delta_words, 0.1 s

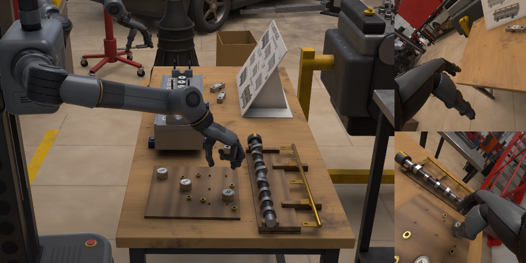R 73 755 1314, -2 100 0, 100 2 -1, 44, tips 17 16 123, 26 77 125, 6 77 125, -13 40 67. L -252 721 2251, -1 100 0, -77 0 -64, 96, tips 17 13 122, 29 -106 123, 6 -107 125, -18 -107 121. Base. Camera 865, 0 45 89, 100 0 0

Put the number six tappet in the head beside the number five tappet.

R right 10 down 20 near 31 tipaway 0 open 1t500500500i500500499m500500500r500500499 L away 1 B500500500
